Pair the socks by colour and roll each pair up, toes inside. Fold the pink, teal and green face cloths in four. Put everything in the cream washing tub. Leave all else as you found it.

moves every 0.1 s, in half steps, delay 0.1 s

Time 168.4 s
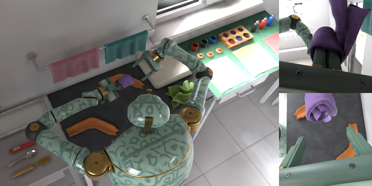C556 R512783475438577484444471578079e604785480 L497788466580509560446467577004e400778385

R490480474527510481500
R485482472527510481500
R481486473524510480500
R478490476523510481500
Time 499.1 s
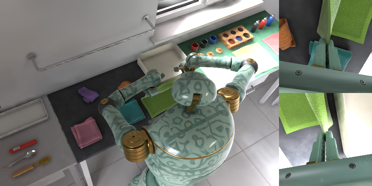C556 R585837509488598518454479586005e662770481 L530836477494598520547520414003e476789424

R513522472516500509500 L514524469514500510500
R513524472516500509500 L514526469514500510500
R512526474514500508500 L513526472514500508500
R510528477514500508500 L513528473514500508500
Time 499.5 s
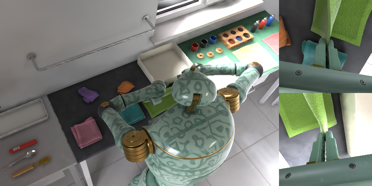C556 R588842503482594528455467583005e667771476 L533841470488594531546533417003e476793421

R509528479514500508500 L512528476514500508500e510530486
R509528479513500506500 L512528476514500508500
R509528479513500506500 L510528477514500508500
R509526479512500508500 L509528477514500508500
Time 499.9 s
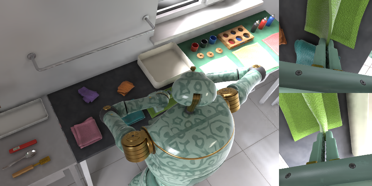C556 R590848498478590537457457579005e670772473 L536847465483590539544543421003e478799419

R508524482511500506500 L509526479511500506500
R506524483508500505500 L508524482510500505500
R505524485508500505500 L507522485508500503500
R506522487508500503500 L506522487508500503500
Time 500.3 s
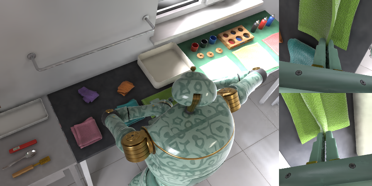C556 R592853495474586544459449576005e672774470 L537853461479586547542551425003e480803416

R506516489505500502500 L506518489506500504500
R505512492505500502500 L505512492505500502500e508520486
R502506495 L502506495e504516488
Le502508493
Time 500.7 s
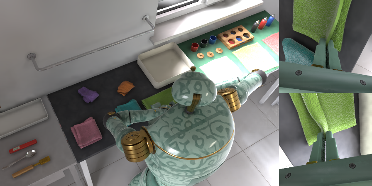C556 R593857492472583548461444573005e672776469 L539857459477583551540555427003e481807414

hold
hold
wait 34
R501502502 L498502501501500502500
R501504502 L496504501
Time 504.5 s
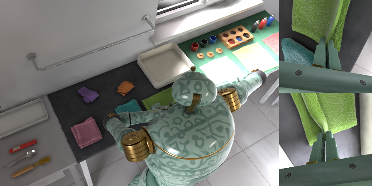C556 R593858492472583548461444573005e672777469 L539857459477583551540556427003e482808413

R500506504503500501500 L497506503501500504500
R500504504503500501505 L496506506503500503510
L497504503503500501506
R500498500500500500510 L498500501500500500512
